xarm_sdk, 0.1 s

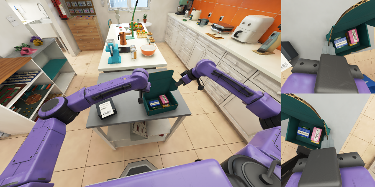R 563 -353 1040, 40 25 -88, 55 -84 1, 2. L 538 -99 1042, 44 -18 -88, -39 -92 0, 2. Base. Head -10 49. Camera 126 -13 1496, 65 -11 -75, -17 -99 0
right.set_servo_cartesian([563.1, -353.0, 1040.4, 179.6, -28.1, 33.4])
right.set_gripper_position(18)
left.set_servo_cartesian([538.3, -99.4, 1041.7, -179.8, -28.2, -22.9])
left.set_gripper_position(18)
base.move(0.0, 0.0, 0.0)
head.move(-9.6, 48.8)

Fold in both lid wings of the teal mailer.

right.set_servo_cartesian([555.1, -335.1, 1039.2, 180.4, -28.0, 13.1])
right.set_gripper_position(0)
left.set_servo_cartesian([535.2, -118.4, 1039.5, -179.7, -28.2, -2.4])
left.set_gripper_position(0)
base.move(-0.2, 0.0, 0.0)
